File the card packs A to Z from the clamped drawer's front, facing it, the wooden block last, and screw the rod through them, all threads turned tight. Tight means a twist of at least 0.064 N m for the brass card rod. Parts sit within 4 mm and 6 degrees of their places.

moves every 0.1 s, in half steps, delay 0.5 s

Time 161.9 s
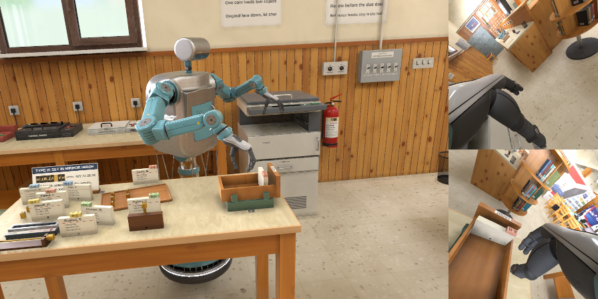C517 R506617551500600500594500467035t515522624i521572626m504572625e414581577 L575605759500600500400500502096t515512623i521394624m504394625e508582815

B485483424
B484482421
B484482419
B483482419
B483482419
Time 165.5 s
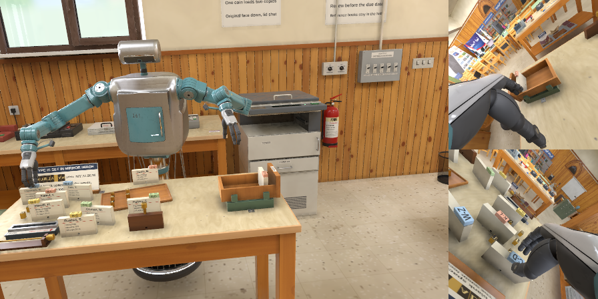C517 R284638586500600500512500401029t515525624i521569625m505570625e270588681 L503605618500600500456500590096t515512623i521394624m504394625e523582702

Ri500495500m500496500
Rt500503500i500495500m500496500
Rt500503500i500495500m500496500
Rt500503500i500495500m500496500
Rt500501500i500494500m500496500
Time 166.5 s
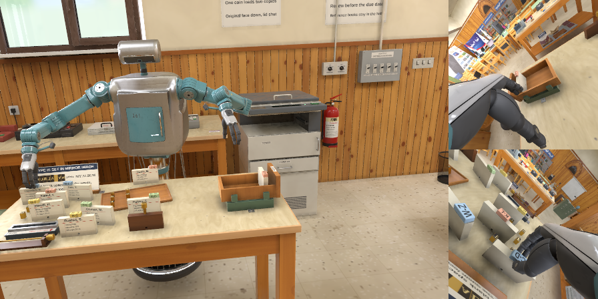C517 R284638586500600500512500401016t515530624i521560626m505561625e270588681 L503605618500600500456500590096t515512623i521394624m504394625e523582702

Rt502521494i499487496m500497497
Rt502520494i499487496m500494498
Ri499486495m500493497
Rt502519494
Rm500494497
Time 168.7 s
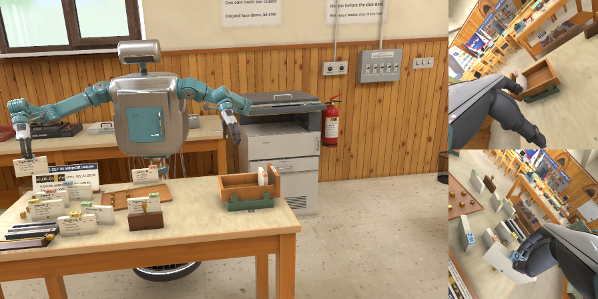C517 R288602585500600500542500409013t515530624i521557625m504558625e268577674 L503605618500600500456500590096t515512623i521394624m504394625e523582702

R498498501500500500500
Rm500495498
hold
R500500500
B501503505
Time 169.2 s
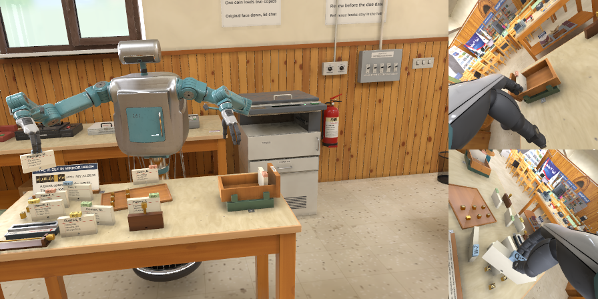C517 R299597581500600500563500422013t515530624i521557625m504558625e274575663 L503605618500600500456500590096t515512623i521394624m504394625e523582702

B502507514
B504513524
B505518533
B506522542
B507527550
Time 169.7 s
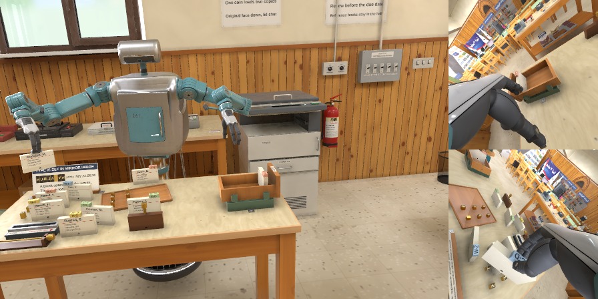C517 R299597580500600500563500423013t514530624i521557625m504558625e275575663 L504605618500600500456501590096t515512623i521394624m504394625e523582702

B508531557
B509534564
B509537569
B509539573
B509541577
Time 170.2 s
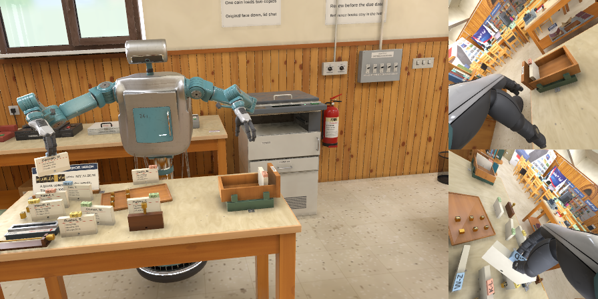C517 R324597567500600500572500431013t514530624i521557625m504558625e287575649 L523605628500600500446501584096t515512623i521394624m504394625e531582712

B510542579
B510543580
B510543579
B510542577
B510540575
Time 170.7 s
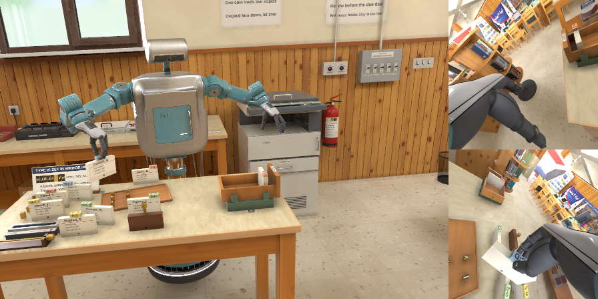C517 R392597548500600500589500454013t514530624i521557625m504558625e336575613 L564605663500600500424500565096t515512623i521394624m504394625e549582749

B509538571
B508535566
B508531559
B507528552
Ri499486494m500496498 B506524545
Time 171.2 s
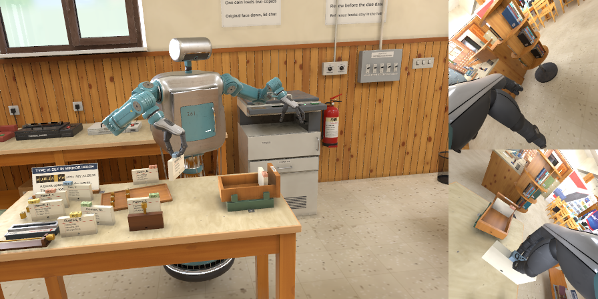C517 R458597548500600500598500480013t514530624i521557625m504558625e381575597 L593605706500600500409500542096t515512623i521394624m504394625e554582780

B505519536
B504514527
B503509517
B502504508
hold
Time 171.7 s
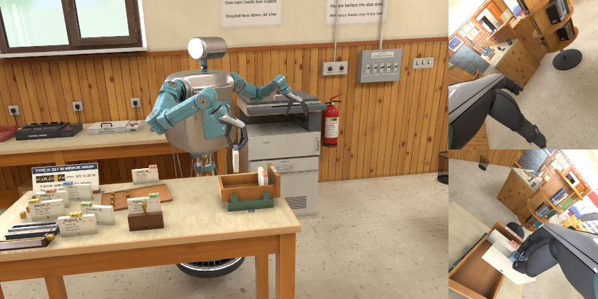C517 R516597563500600500600500504013t514530624i521557625m504558625e435575593 L608605750500600500402500518096t515512623i521394624m504394625e551582816

hold
hold
hold
hold
hold
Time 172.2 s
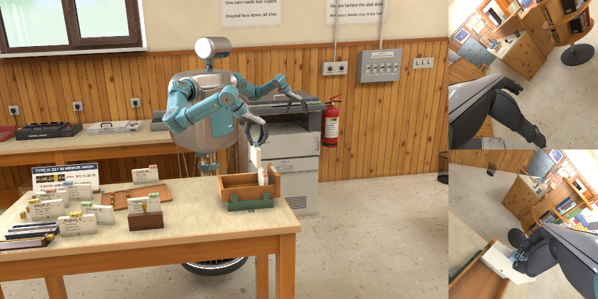C517 R529597569500600500599500510013t514530624i520557625m504558625e446575594 L610605760500600500401500513096t515512623i521394624m504394625e550582823

R500526500502500494500
R501550498505502491500
R499562498505502489500
R499558498505502489500
R500556500
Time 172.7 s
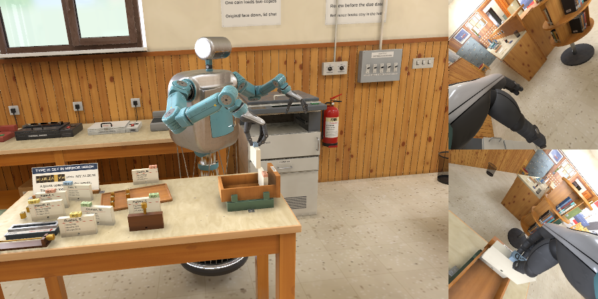C517 R528597569500600500599500510013t514530624i520557625m504558625e446575594 L610605760500600500401500513096t515512623i521394624m504394625e550582823

R500556500
R500556500
R500558500
R500548500
R502534501
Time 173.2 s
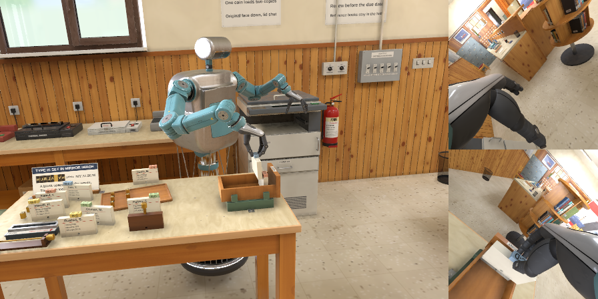C517 R528609569508600503599492509013t514530624i520557625m504558625e442581596 L610605760500600500401500513096t515512623i521394624m504394625e550582823

R510516503
R522504504
R528498503
R528498503
R528498503
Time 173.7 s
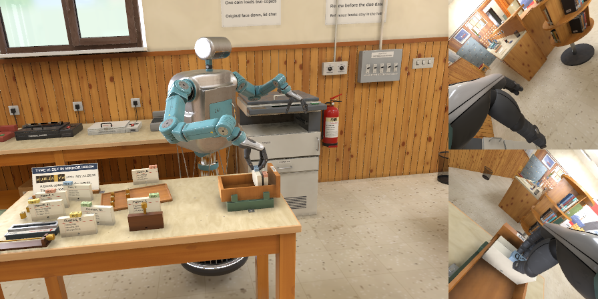C517 R529623569508600503599492509013t514530624i520557625m504558625e441587598 L610605760500600500401500513096t515512623i521394624m504394625e550582823

R524498502
R516500502
R504502499
R498504499
R496504501
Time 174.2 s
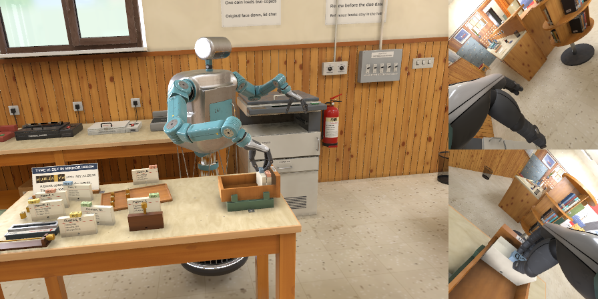C517 R534625569508600503599492509013t514530624i520557625m504558625e445588599 L610605760500600500401500513096t515512623i521394624m504394625e550582823

hold
R498500499
hold
hold
hold
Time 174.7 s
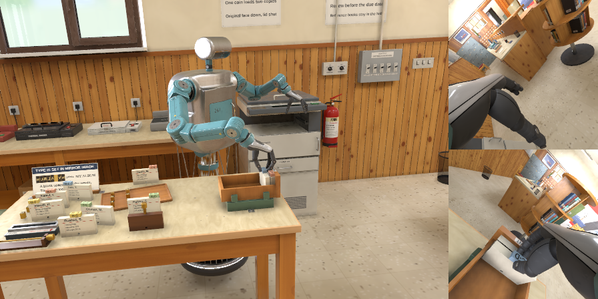C517 R537625570508600503599492509013t514530624i520557625m504558625e449588599 L610605760500600500401500513096t515512623i521394624m504394625e550582823

Rt501514496i500489496m501497499
Rt500505499i500496499m500499500
Rt500499500i500501500m500501500
Rt500499500i500501500
Rt500498500i500502500m500502500
R500498500t500498500i500502500m500503500
R500488500t501495500i500507500m500507500
R500476500t501495500i500509500m500508500
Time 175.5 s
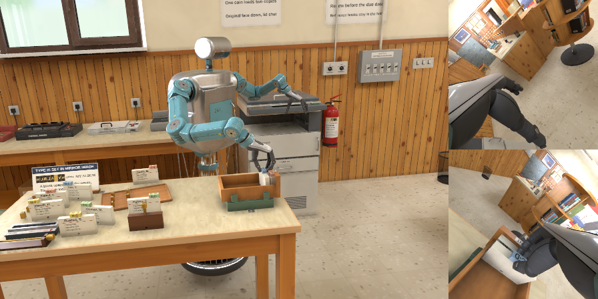C517 R536625569508600503599492509013t514530624i520557625m504559625e448588599 L610605760500600500401500513096t515512623i521394624m504394625e550582823

R500466500t501498500
R500464500i501504500
R500474500
Rt501501500
hold
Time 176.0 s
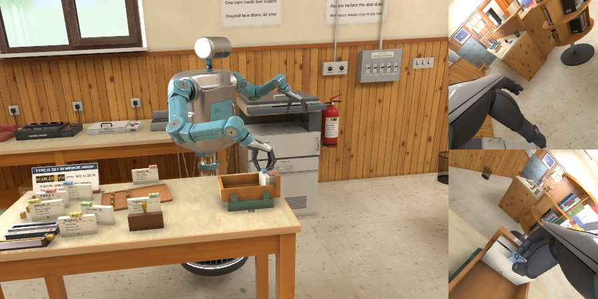C517 R536624570508600503599492509023t514525624i520563626m504564625e448588599 L610605760500600500401500513096t515512623i521394624m504394625e550582823

hold
hold
Re506514508
Re513524514
Re517526515
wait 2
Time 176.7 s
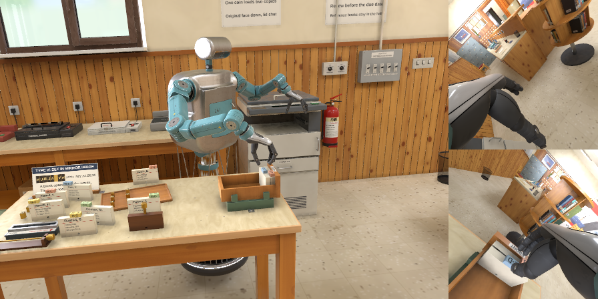C517 R536618569508600503599492509029t515525624i521569626m504569625e448585598 L610605760500600500401500513096t515512623i521394624m504394625e550582823

hold
R469500494500512500500t500497500i500503500m500503500
R436498485500524500500i500504500
R412498481499532502500t500497500
R406500481501534502500
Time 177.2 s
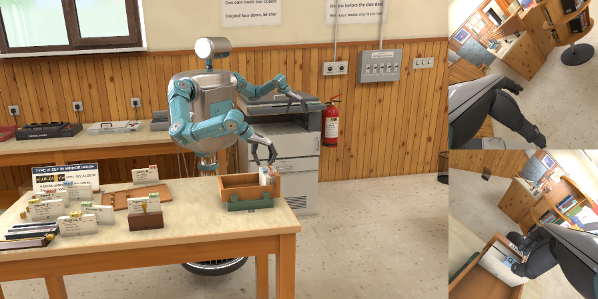C517 R536618570508600504599492509029t515525624i521569626m504569625e451590600 L610605760500600500401500513096t515512623i521394624m504394625e550582823

R404500481501536502500
R402500480501538502500e401486515
R400500480501538502500
R400502480501538502500
R402500480501536502500
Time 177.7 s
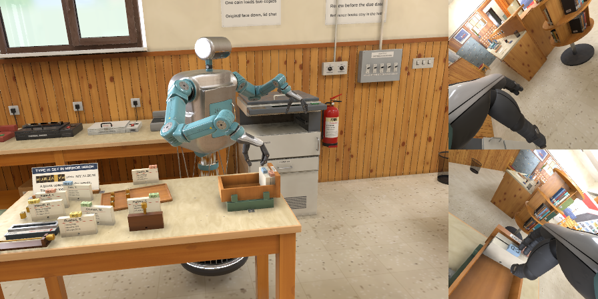C517 R523618567508600502599492491035t515522624i521572626m504572625e433590600 L610605760500600500401500513096t515512623i521394624m504394625e550582823

R402500480501536502500e422466529
R404502481501536502500e436492539
R402502480501538502500
R400502480501538504500
R396502479503538505500
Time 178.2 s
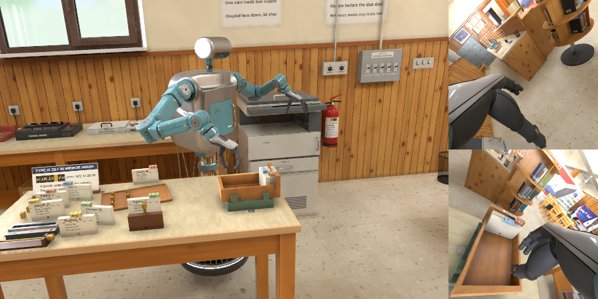C517 R497618561507600500591494458036t515521624i521573626m504572625e408583605 L610605760500600500401500513096t515512623i521394624m504394625e550582823

R396504479503538505500
R398504479501538504500
R400504480501538502500
R400504480501538502500
R398508479501538504500
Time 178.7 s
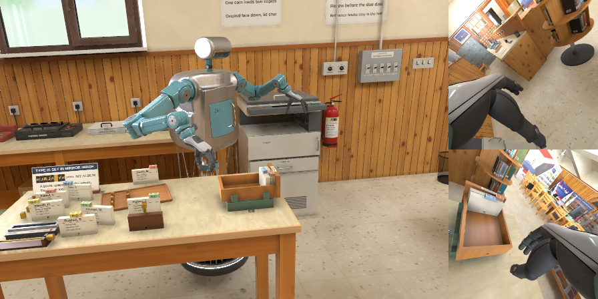C517 R471617556505600499572496431036t515521624i521573626m504572625e395586617 L610605760500600500401500513096t515512623i521394624m504394625e550582823

R400514480503538505500
R410526482501536502500
R423540486501534502500
R447550490501530502500
R471550492501524502500
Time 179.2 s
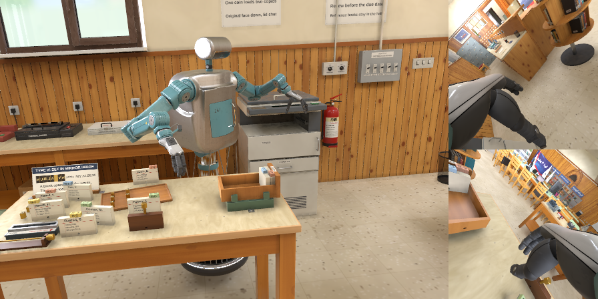C517 R445618550503600499544498410036t515521624i521573626m504572625e390592627 L610605760500600500401500513096t515512623i521394624m504394625e550582823

R490532497499512502500
R498512499
hold
hold
R500520500500502500500t500503500i500498500m501499500e497500503
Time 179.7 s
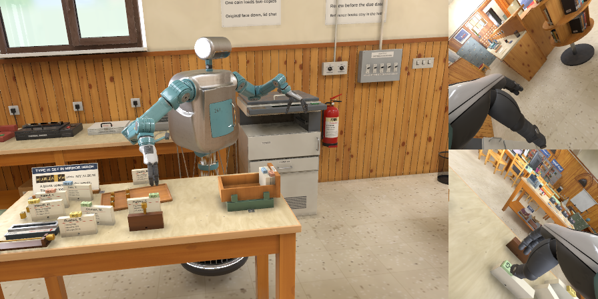C517 R426625547501600500518500402036t515521624i521573626m504572625e389596633 L610605760500600500401500513096t515512623i521394624m504394625e550582823

R499540502499502502500t501509499i500494499m501497499
R499544502t500503500i500497500m500499500
R500534500t501509498i500494499m500496499
R500520500t499497500i500501500m500499500
hold
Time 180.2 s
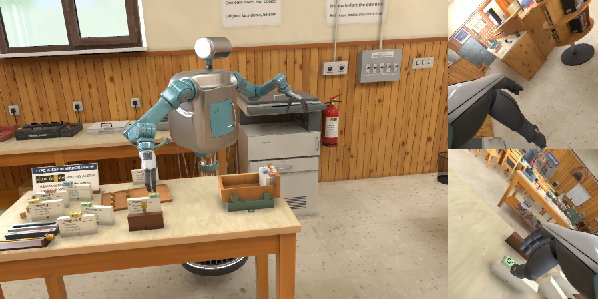C517 R425629546500600500512500401036t515521624i521573626m504572625e390598634 L610605760500600500401500513096t515512623i521394624m504394625e550582823

Rt499495501
Rt500501501i500498501m500498501
Rt500504500i500496500m500496500
Rt500505500i500495500
Rt500505500i500494500m500495500
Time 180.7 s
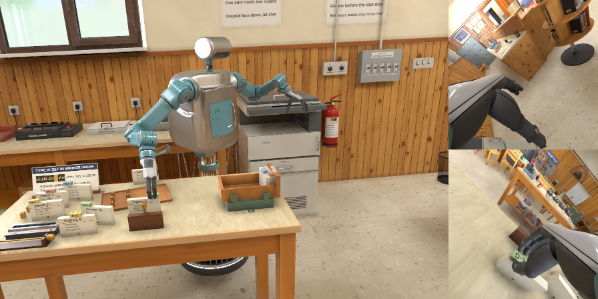C517 R425638547500600500512500401023t516529623i521567625m504568625e390600635 L610605760500600500401500513096t515512623i521394624m504394625e550582823

Rt500504500i500495500m500496500
Rt500504500i500495500m500496500
Rt500504500i500494500m500495500
Rt500499500i500499500m500495500
Rt500505499i500497499m500499500
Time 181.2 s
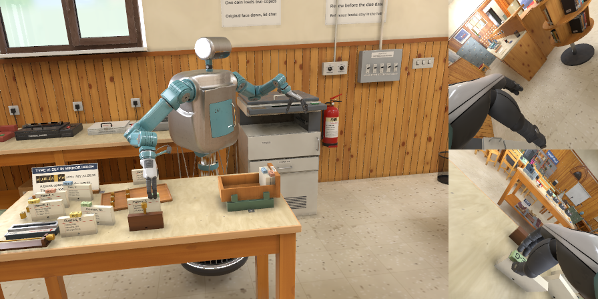C517 R425638547500600500512500401023t515528624i521566625m504566625e390600636 L610605760500600500401500513096t515512623i521394624m504394625e550582823

Rt501513496i499493497m500499498
Rt502521493i499489496m500497498
Rt502521492i499488495m500495497
Rt502520493i499487495m500494497
Rm500493497
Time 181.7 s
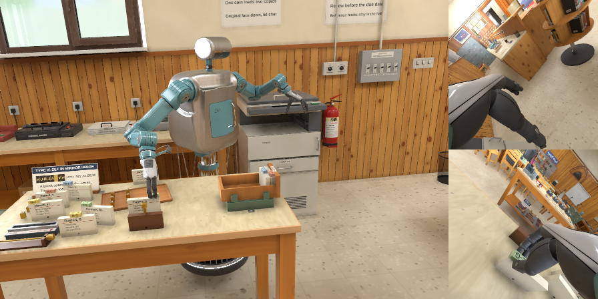C517 R425638547500600500512500401015t515530625i521560626m504560626e390600636 L610605760500600500401500513096t515512623i521394624m504394625e550582823

hold
Ri500486495
hold
hold
Re508508500
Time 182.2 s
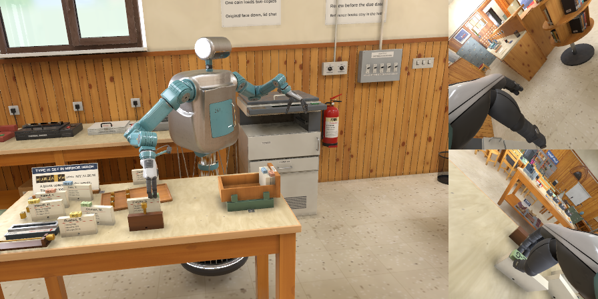C517 R425638547500600500512500401013t515533624i521560625m504561625e390600636 L610605760500600500401500513096t515512623i521394624m504394625e550582823

Re522524504
Re534536505
Re538540504
hold
hold
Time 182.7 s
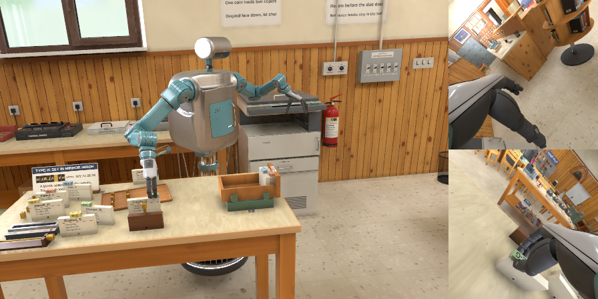C517 R425638547500600500512500401013t515533624i522560625m504561625e390600636 L610605760500600500401500513096t515512623i521394624m504394625e550582823

hold
hold
R500494500
R500468500
R500438500
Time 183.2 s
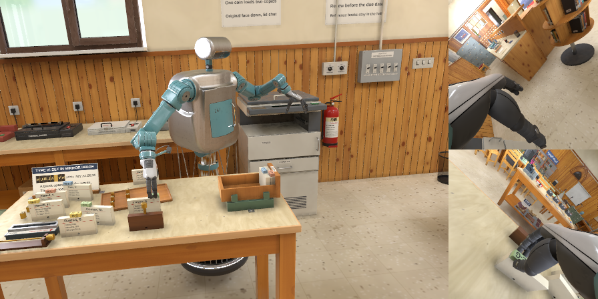C517 R425638547500600500512500401013t515533624i522560625m504561625e397607637 L610605760500600500401500513096t515512623i521394624m504394625e550582823

R507418504
R517408507500496500500
R534412511500484500500
R550424515499470502500
R565444519499464502500
R577462523499464502500
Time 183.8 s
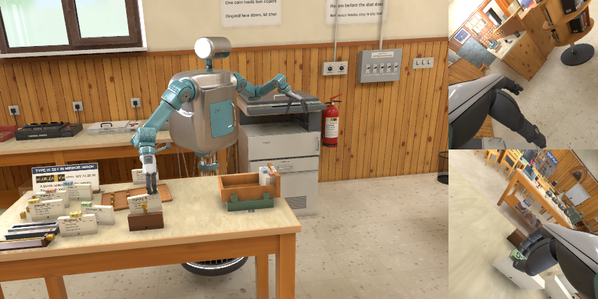C517 R425632547500600499512500401013t515533624i522560625m504561625e396605635 L610605760500600500401500513096t515512623i521394624m504394625e550582823

R584480527500464500500
R586490527500464500500
R588498528500462500500
R588498528499462502500
R588500528498464499500
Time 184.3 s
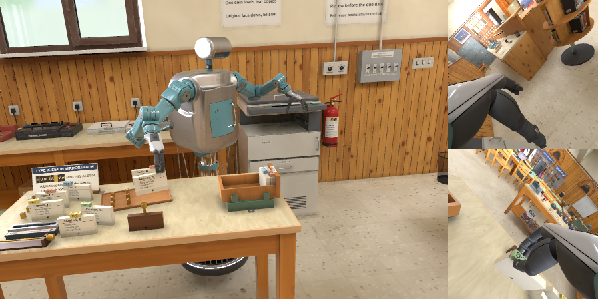C517 R437611550499600499532499405013t515533624i522560625m504561625e395597626 L610605760500600500401500513096t515512623i521394624m504394625e550582823

R588498528498464499500
R588500528498464499500
R588500528500464500500
R588500528500462500500
R586498527498462499500e535478462
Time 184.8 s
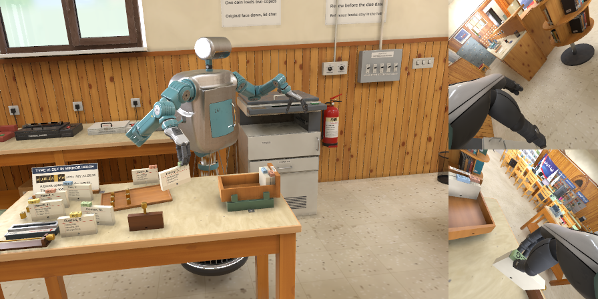C517 R459609557498600498561499421013t515533624i522560625m504561625e398594619 L610605760500600500401500513096t515512623i521394624m504394625e550582823

R586498527498464499500e545486464
R588498528498464499500e555494465
R588498528500464500500e566504470
R588500528500464500500
R588500526498464499500
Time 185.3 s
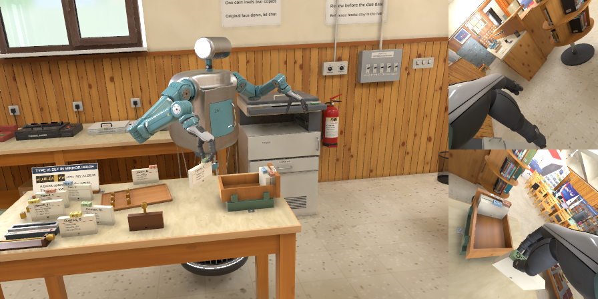C517 R482609565498600496584499446013t515533624i522560625m504561625e405587609 L610605760500600500401500513096t515512623i521394624m504394625e550582823

R588500528498464499500
R584498527498464499500
R580498525498466499500
R570498523500470500500
R557498519500476500500
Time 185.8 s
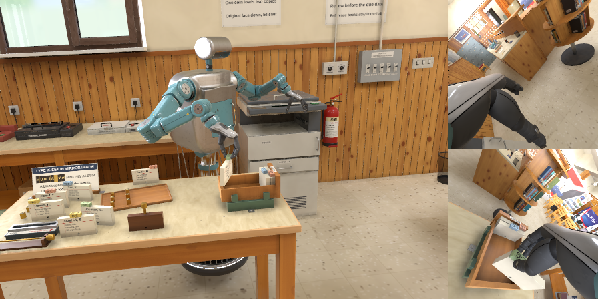C517 R505609572499600495597500476013t515533624i522560625m504561625e422588602 L610605760501600500401501513096t515512623i521394624m504394625e550582823

R532498511498486499500
R512500503
hold
hold
hold
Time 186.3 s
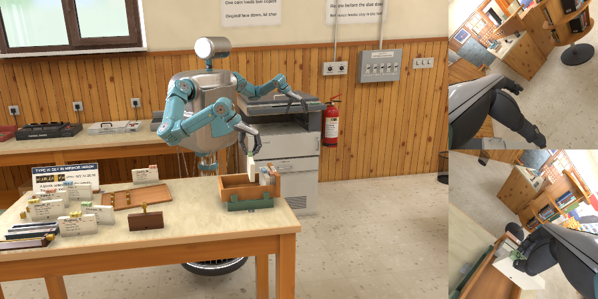C517 R524609578500600494600500503013t515533624i522560625m504561625e440590600 L610605760500600500401500513096t515512623i521394624m504394625e550582823

R501506502498504493500
R505514503495506488500
R503526503496504491500
R502538501
R500550500
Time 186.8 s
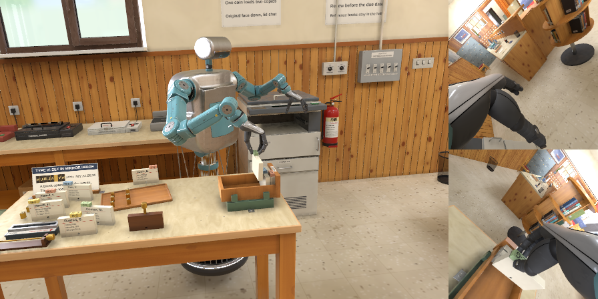C517 R529609579501600494600500510013t515533624i522560625m504561625e444590600 L610605760500600500401500513096t515512623i521394624m504394625e550582823

R500556500
R500548500
R502534501
R506520502
R510510501
